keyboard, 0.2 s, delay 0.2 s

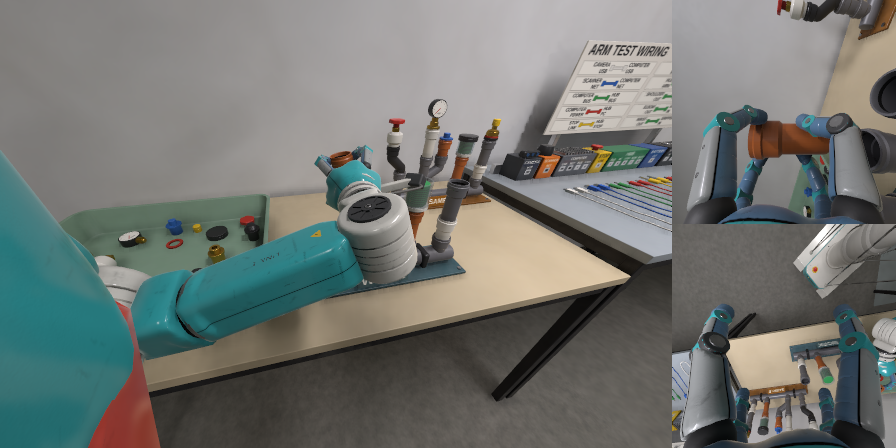R 352 -68 143, 0 100 0, -73 0 68, 126, tips 0 -73 123, 72 0 123, 0 72 123, -72 0 123. L 15 145 392, -13 5 99, 83 56 8, 46, tips 0 26 122, 32 0 122, 0 -34 122, -27 0 122. Base. Head 43 33. Camera 397, 0 55 84, 100 0 0

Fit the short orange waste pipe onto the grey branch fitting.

L> d20 s1 q5 j4 x14
